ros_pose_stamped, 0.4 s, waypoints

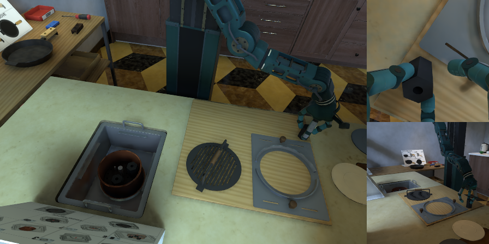R 106 538 821, 0 0 -100, 23 -97 0, 44, tips 0 -28 152, 31 18 153, -24 14 153. Base. Camera 813 238 1465, -65 -18 -73, -32 95 5
pose: {position: {x: 0.1061, y: 0.5378, z: 0.8214}, orientation: {x: -0.994, y: -0.114, z: 0.000, w: 0.001}}
gripper: {position: 0.0441}
thumb: {thumb_x: 0.0000, thumb_y: -0.0276, thumb_z: 0.1520}
index: {index_x: 0.0309, index_y: 0.0178, index_z: 0.1525}
middle: {middle_x: -0.0240, middle_y: 0.0139, middle_z: 0.1533}
base: {forward: 0.0000, left: 0.0000, turn_left: 0.000}

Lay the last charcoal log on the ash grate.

pose: {position: {x: 0.1194, y: 0.5096, z: 0.8519}, orientation: {x: -0.995, y: -0.095, z: 0.000, w: 0.001}}
gripper: {position: 0.0291}
thumb: {thumb_x: 0.0000, thumb_y: -0.0228, thumb_z: 0.1504}
index: {index_x: 0.0317, index_y: 0.0181, index_z: 0.1527}
middle: {middle_x: -0.0184, middle_y: 0.0111, middle_z: 0.1515}
